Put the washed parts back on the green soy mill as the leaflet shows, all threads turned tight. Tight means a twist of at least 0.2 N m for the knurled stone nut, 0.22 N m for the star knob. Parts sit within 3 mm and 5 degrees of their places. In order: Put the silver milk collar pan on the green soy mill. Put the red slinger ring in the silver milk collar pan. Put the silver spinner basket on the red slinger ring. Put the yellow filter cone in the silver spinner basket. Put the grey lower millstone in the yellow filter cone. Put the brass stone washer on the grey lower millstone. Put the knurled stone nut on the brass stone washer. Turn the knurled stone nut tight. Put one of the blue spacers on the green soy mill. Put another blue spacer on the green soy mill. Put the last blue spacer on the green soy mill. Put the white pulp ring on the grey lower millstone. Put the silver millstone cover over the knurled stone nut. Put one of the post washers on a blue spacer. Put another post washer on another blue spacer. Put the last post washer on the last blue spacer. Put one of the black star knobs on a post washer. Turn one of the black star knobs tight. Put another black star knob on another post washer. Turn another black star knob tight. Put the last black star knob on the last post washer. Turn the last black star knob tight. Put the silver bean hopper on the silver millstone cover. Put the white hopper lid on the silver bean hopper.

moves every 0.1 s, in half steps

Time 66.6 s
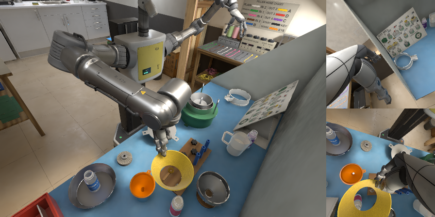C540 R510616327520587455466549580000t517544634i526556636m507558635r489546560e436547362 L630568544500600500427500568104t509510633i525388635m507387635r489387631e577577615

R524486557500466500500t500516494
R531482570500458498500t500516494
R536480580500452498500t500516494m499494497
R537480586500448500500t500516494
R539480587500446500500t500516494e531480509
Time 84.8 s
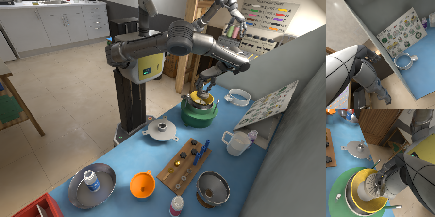C540 R568621434499600500400499495017t515532634i526565635m506565635r489547560e520545408 L630568545500600500427500568104t509510633i525388635m507387635r489387631e577577615

Rt498530488
Rt498530488
Rt498530488
Rt498530488
Rt498530489
R496496498t498530489
Rt498530489
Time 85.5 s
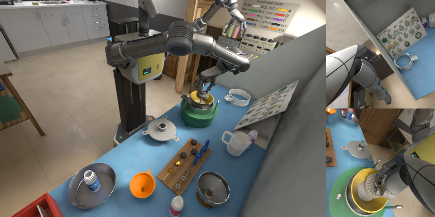C540 R568621433499600500400499495018t515531634i526565635m506565635r489547560e520546408 L630568544500600500427500568104t509510633i525388635m507387635r489387631e577577615

Rt498530488
Rt498530488
Rt498530488
Rt498530488
R494498501t497530489
R494500501t497530489i497483493
R496502502t497530489
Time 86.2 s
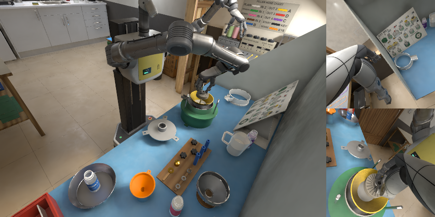C540 R567621433499600500400499495017t515531634i526565635m506565635r489547560e520545408 L630568544500600500427500568104t509510633i525388635m507387635r489387631e577577615

R496506500t497530488
R496506500t497530488
R496506500t497530488
R498504500t497530488
R498504500t497530488
